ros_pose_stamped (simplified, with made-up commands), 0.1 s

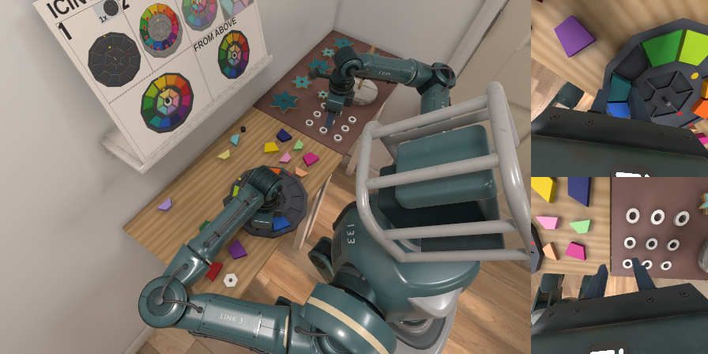R 354 -321 97, 1 1 -100, 28 -96 0, 43. L 327 63 31, 0 0 -100, 48 -88 0, 32. Base. Camera 123 359 819, 31 -45 -84, -80 -59 2
right_pose: {position: {x: 0.3537, y: -0.3208, z: 0.0971}, orientation: {x: -0.990, y: -0.143, z: -0.005, w: 0.003}}
right_gripper: {position: 0.0433}
left_pose: {position: {x: 0.3270, y: 0.0629, z: 0.0310}, orientation: {x: 0.969, y: 0.247, z: 0.000, w: 0.002}}
left_gripper: {position: 0.0323}
base: {forward: 0.0000, left: 0.0000, turn_left: 0.000}

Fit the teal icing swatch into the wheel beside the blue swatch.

right_pose: {position: {x: 0.3537, y: -0.3208, z: 0.0971}, orientation: {x: -0.990, y: -0.143, z: -0.004, w: 0.003}}
left_pose: {position: {x: 0.3270, y: 0.0629, z: 0.0301}, orientation: {x: 0.969, y: 0.247, z: -0.001, w: 0.003}}
left_gripper: {position: 0.0433}
